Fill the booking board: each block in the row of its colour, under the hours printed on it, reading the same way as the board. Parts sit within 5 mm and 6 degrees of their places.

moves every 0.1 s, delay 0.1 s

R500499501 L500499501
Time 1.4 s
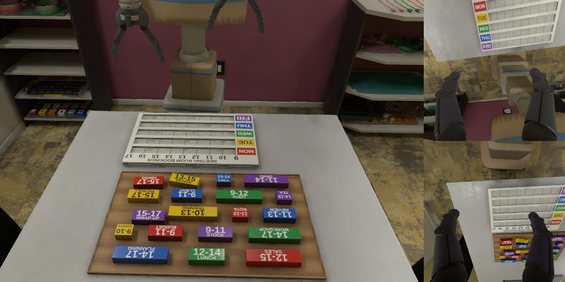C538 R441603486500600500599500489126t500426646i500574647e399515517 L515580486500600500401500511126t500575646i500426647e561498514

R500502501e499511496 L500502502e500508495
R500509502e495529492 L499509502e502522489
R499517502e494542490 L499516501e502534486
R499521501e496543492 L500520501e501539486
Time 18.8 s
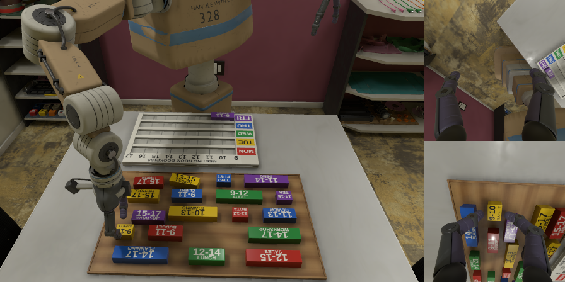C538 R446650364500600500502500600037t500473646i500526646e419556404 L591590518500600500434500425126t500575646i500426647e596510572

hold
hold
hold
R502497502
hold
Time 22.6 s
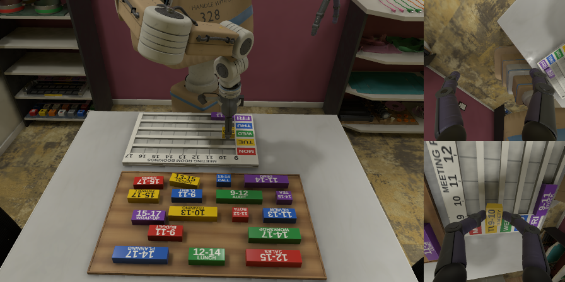C538 R510646449501599516502484599024t500479645i500520646e474556405 L591590519500600500434500425126t500575646i500426647e596510572

hold
hold
R498499500
R498499499
hold
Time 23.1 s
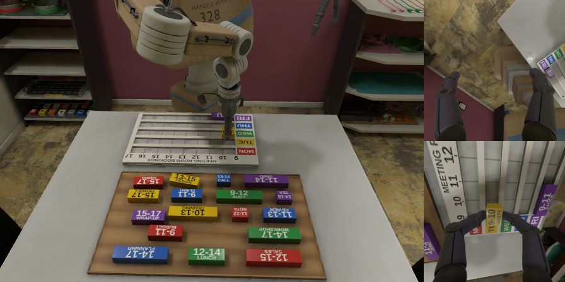C538 R510646449501599516502484599024t500479645i500520646e474556405 L591590519500600500434500425126t500575646i500426647e596510572

hold
hold
R500503501501500500500
R500508501
R500512501501499500500
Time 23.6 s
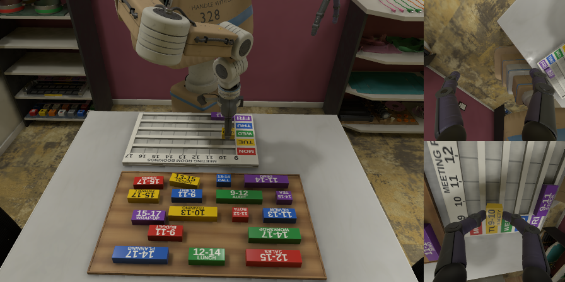C538 R510648449501599517502483599024t500479645i500520646e474557405 L591590519500600500434500425126t500575646i500426647e596510572

R500513501
R500509499
R500503499499500500500
R501502501495500500500
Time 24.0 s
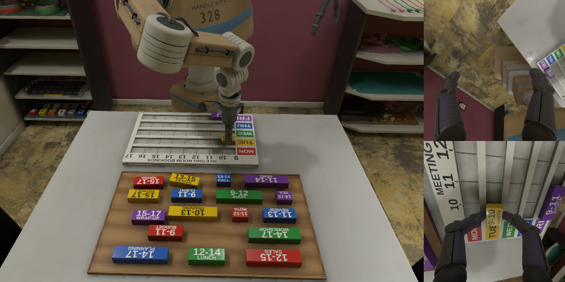C538 R510652448500599517501483599024t500479645i500520646e474560405 L591590518500600500434500425126t500575646i500426647e596510572

R501503503492500500500
R500502503494500500500
R500500501
hold
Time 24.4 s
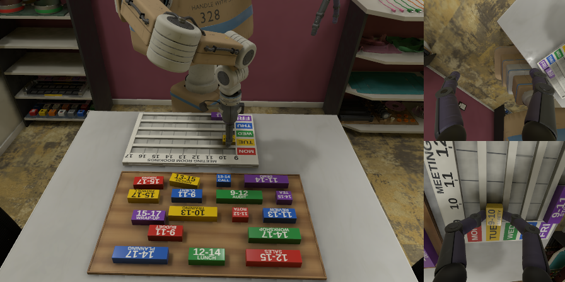C538 R511654449500600509501491600024t500479645i500520646e479560407 L591590519500600500434500425126t500575646i500426647e596510572

hold
Rt500513496i500481493
Rt500504499i500493498
Rt500499500i500501500
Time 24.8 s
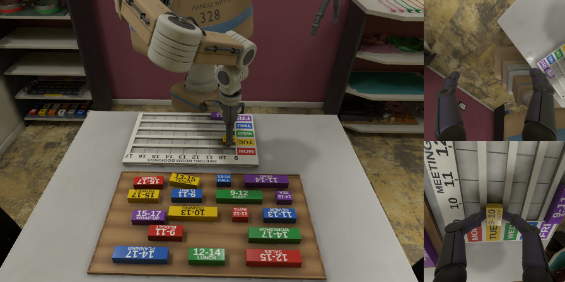C538 R511654449500600509501491600025t500479646i500520646e479560407 L591590519500600500434500425126t500575646i500426647e596510572

Rt500497500i500503500
Rt500496500i500504500
hold
R499498501
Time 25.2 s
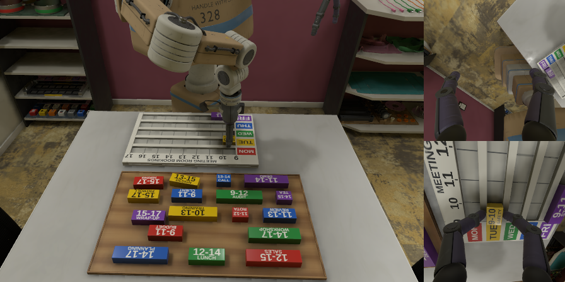C538 R511654449500600509501491600033t500475646i500524646e479560407 L591590519500600500434500425126t500575646i500426647e596510572

Rt500498500
R499497501t500499500i500501500
R499489500t500499500i500502500
R498481497t500499500
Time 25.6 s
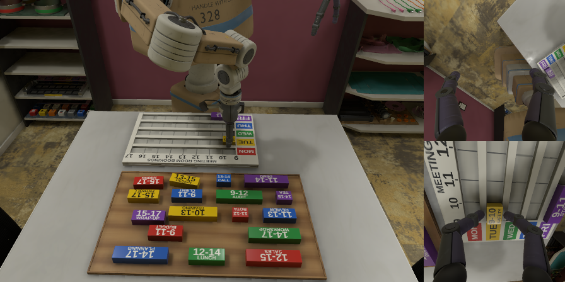C538 R511651448500600509501491600036t500473646i500526646e479559407 L591590518500600500434500425126t500575646i500426647e596510572

R493485491
R488493483499500500500
R481495473
R476494465498500500500
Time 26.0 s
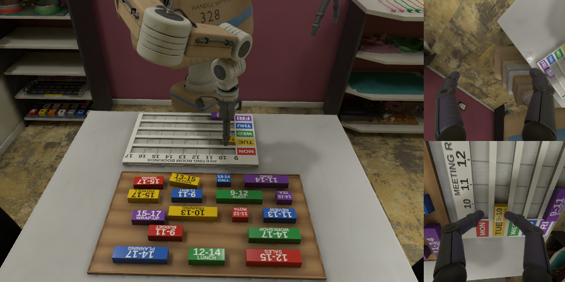C538 R507647441501600508501492600038t500473646i500527646e470556404 L591590519500600500434500425126t500575646i500426647e596510572

R472495460e460491489
R470498457498500501500
R470499456497500500500
R470499456497500500500
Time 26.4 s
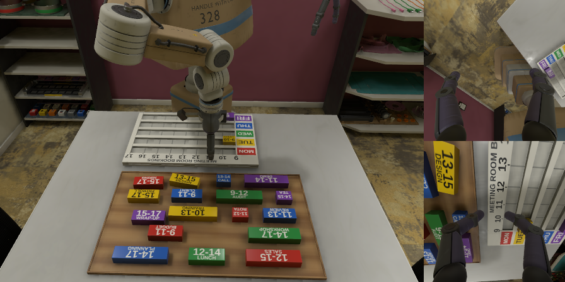C538 R495647422501600506501494600038t500473646i500527646e450553400 L591590518500600500434500425126t500575646i500426647e596510572

R471499457497500501500
R471499457497500501500
R472501459497500500500
R475504464
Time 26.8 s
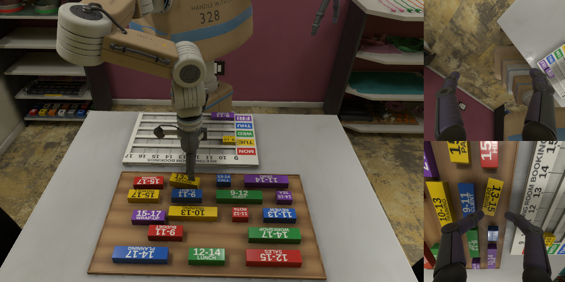C538 R483647403500600502501498600038t500473646i500527646e435554400 L591590518500600500434500425126t500575646i500426647e596510572

R480505470498500500500
R486505479e494499501
R492502490498500501500
hold
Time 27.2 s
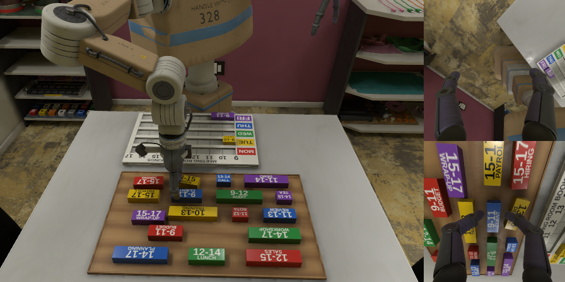C538 R476650392500600501501499600038t500473646i500527646e430554401 L591590518500600500434500425126t500575646i500426647e596510572

R500498501499500500500
hold
hold
R500499502
hold
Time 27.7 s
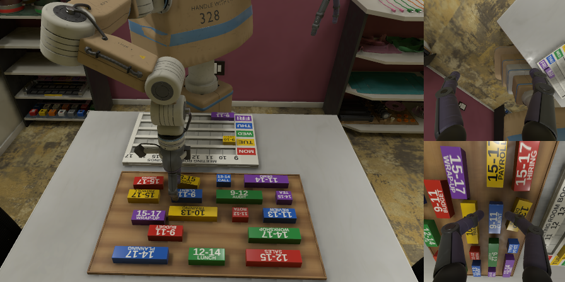C538 R476650392500600500501500600038t500473646i500527646e430554401 L591590518500600500434500425126t500575646i500426647e596510572

R501504502t500511500i500489500
R502514502500501500500t500506499i500491498
R502515502500502500500t500503500i500497500
R501507502t500504500i500501500
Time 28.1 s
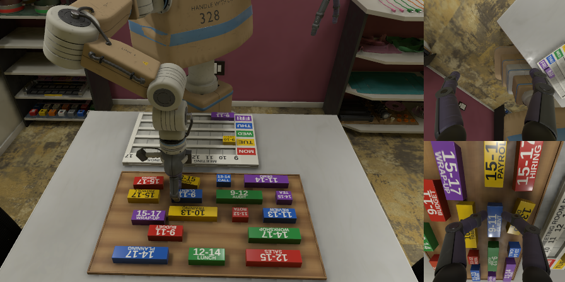C538 R477654393500600500502500600027t500478646i500521646e432556401 L591590518500600500434500425126t500575646i500426647e596510572

Rt500507498i500491498
R499499501t500508498i500488497
Ri500486496
Rt500508498i500486496
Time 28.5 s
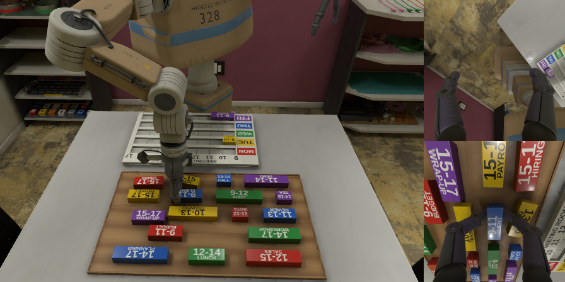C538 R477655393500600500503500600026t500479646i500521646e432556401 L591590518500600500434500425126t500575646i500426647e596510572

R500492501t500509497i500485495
R500481501t500510497i500484495
R503476506t500512496i500483494
R508479516
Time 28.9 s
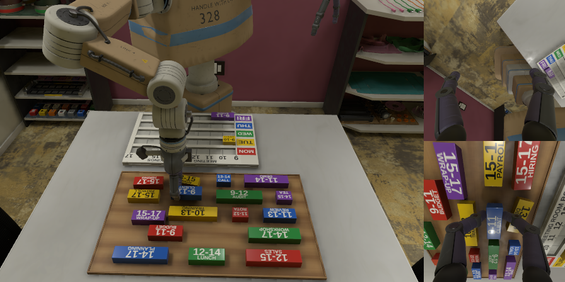C538 R477649394500600500503500600025t500479646i500520646e430554401 L591590518500600500434500425126t500575646i500426647e596510572

R514484526501500500500t500513495i500481493
R519488536503500500500t500514495i500480493
R521493545503499500500t500515494i500479492
R522497550503499500500i500477491e531497496 Le500500498
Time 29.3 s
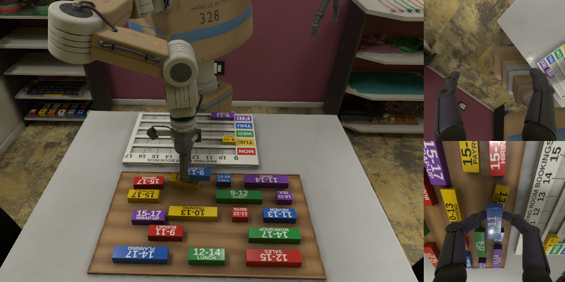C538 R484645408500600503502497600025t500480646i500521646e437552400 L591590518500600500434500425126t500575646i500426647e596510572

R522498553504500500500t500516493i500476490
R520498554504500500500
R518499555504500500500t500518493i500474489
R517499555504500500500i500472488
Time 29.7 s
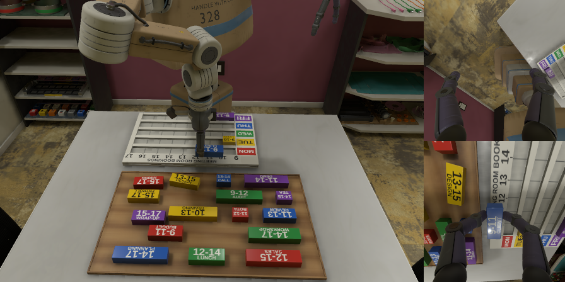C538 R493644432500600507502493600024t500480645i500521646e453553400 L591590518500600500434500425126t500575646i500426647e596510572

R515498555504500500500t500519492i500471487e545504507
R513499555504500499500e548503512
R512500555504500499500t500521491i500469485
R509503551504500500500
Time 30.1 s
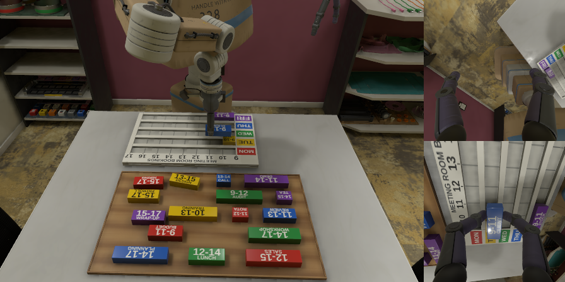C538 R499645455500599512502488599024t500480645i500520646e474554405 L591590519500600500434500425126t500575646i500426647e596510572

R507503544503500500500t500522490i500467484
R504503534502500500500t500523490i500466483
R502501522502500499500
R501499509t500524489i500464482
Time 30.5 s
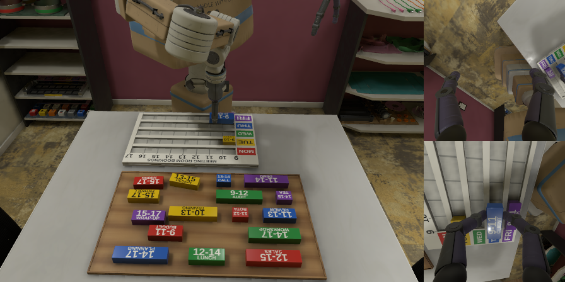C538 R501646471500599515502485599024t500480645i500520646e488558413 L591590519500600500434500425126t500575646i500426647e596510572

hold
R499499500
hold
R498500500
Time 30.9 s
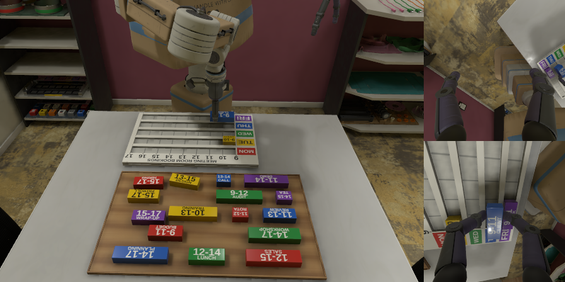C538 R501646471501599516502484599024t500480645i500520646e488559413 L591590519500600500434500425126t500575646i500426647e596510572

R498501498501501498500
R498503498502501497500
R498505499
R499508500
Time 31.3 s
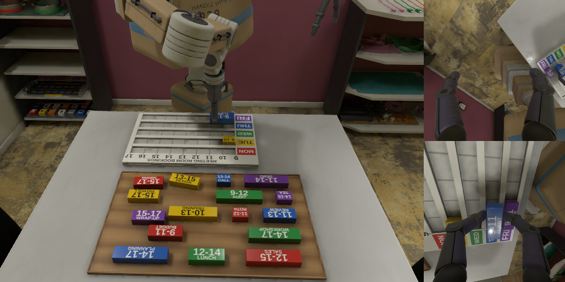C538 R501648470503598518502482598024t500480645i500520646e485561411 L591590519500600500434500425126t500575646i500426647e596510572

R500512501
R500511501
R501505499
R500502499
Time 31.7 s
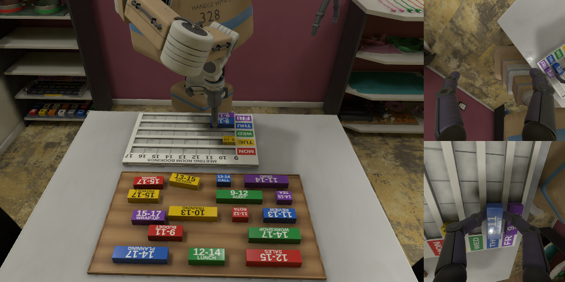C538 R501652470503598517502482598024t500480645i500520646e484565411 L591590519500600500434500425126t500575646i500426647e596510572

R500502500
R501502500
hold
hold
